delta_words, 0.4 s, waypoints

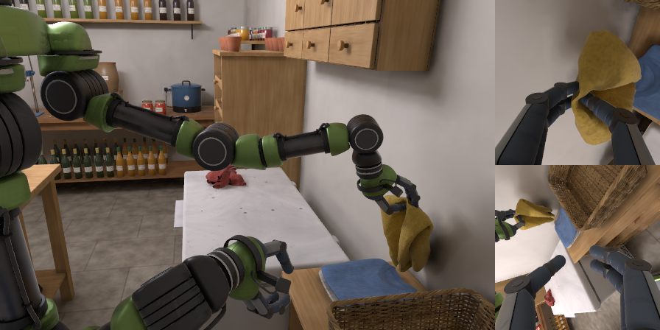R 63 384 507, 57 63 53, -31 76 -57, 34, tips 0 -26 146, 12 25 146, -12 25 147. L 407 374 811, 81 56 16, -55 83 -10, 0, tips 0 9 144, 12 -4 147, -12 -6 146. Base. Camera 1484, 0 32 95, 100 -1 0

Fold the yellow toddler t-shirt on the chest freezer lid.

R open 1t500500500i500499500m500500500 L right 0 tipaway 0t500473484i500522487m500522487 B500500500
